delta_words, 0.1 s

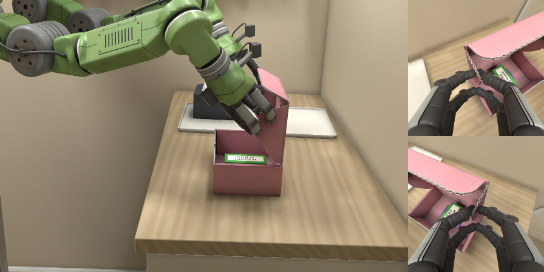R 113 328 999, 57 77 30, 47 0 -88, 0, tips 20 -6 147, 18 10 146, -18 4 146, -18 -6 146. L 122 328 1210, 54 77 -34, -54 1 -84, 0, tips 20 7 147, 18 -8 146, -18 -4 145, -18 6 145. Base. Camera 481, 1 34 94, 100 -3 0

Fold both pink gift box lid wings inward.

R right 3 near 5 ccw 5 open 19t499485500i500512500m500517500r500485501 L right 3 away 3 tipnear 1 cw 4 open 19t499515500i500487500m500483501r500515501 B500500500
